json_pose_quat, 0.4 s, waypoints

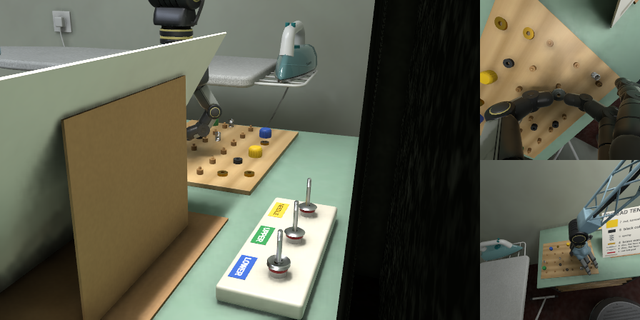R 534 244 811, 0 -1 -100, -87 -49 0, 16, tips 0 -23 158, 30 106 170, 0 16 160, -30 106 170. Camera 843 -566 1077, -21 92 -34, 97 23 2
{"arm": {"position": [0.534, 0.244, 0.811], "rotation": [0.002, 0.864, -0.503, 0.003], "gripper": 0.016, "thumb": [0.000, -0.023, 0.158], "index": [0.030, 0.106, 0.170], "middle": [0.000, 0.016, 0.160], "ring": [-0.030, 0.106, 0.170]}}

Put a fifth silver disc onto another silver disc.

{"arm": {"position": [0.568, 0.234, 0.834], "rotation": [0.002, 0.844, -0.537, 0.003], "gripper": 0.001, "thumb": [0.000, -0.021, 0.157], "middle": [0.000, 0.011, 0.158]}}
